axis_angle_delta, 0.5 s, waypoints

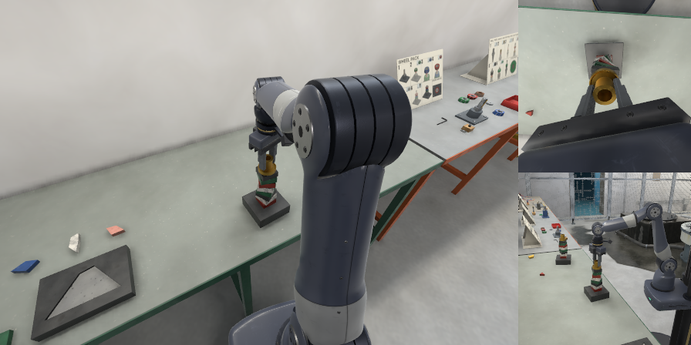R 513 -22 237, 0 0 -100, -54 84 0, 34. Base. Camera 20 133 705, 69 -18 -70, -25 -97 0

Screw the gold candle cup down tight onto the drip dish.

position: 0.0 0.0 0.1; rotation: -0.06 0.12 -0.99 1.1; gripper: 5.7
base: 0.0 0.0 0.0
